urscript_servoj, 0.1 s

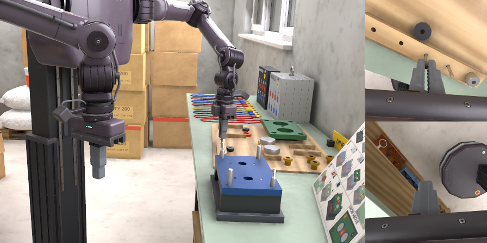R joints 104 71 -122 122 -71 -6 49, 370 -300 166, 0 0 -100, -100 0 0, 0. L joints 90 82 -123 112 -58 -12 -13, 338 388 80, 0 0 -100, 78 -63 0, 4. Torso joints 844. Base. Camera 919 -878 491, -50 83 -26, 85 52 3
servoj([1.8093, 1.2337, -2.1211, 2.1249, -1.2471, -0.1045, 0.8480]) # right
rq_move(255) # right
servoj([1.5657, 1.4297, -2.1506, 1.9501, -1.0163, -0.2053, -0.2199]) # left
rq_move(245) # left
set_torso([0.844])
set_base([0.000, 0.000, 0.0000])

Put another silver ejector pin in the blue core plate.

rq_move(254) # right
servoj([1.6308, 1.4701, -2.0811, 2.0200, -1.1550, -0.1834, -0.1717]) # left
rq_move(255) # left
